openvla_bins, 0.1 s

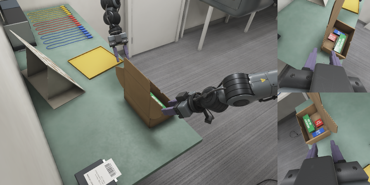R -83 -175 1041, 25 96 11, -95 27 -14, 41. L 119 61 796, -57 18 80, 61 -57 56, 40. Base. Camera 1622, 3 -71 -70

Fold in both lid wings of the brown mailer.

120 127 122 125 116 121 111 128 128 128 128 128 128 109 128 128 128
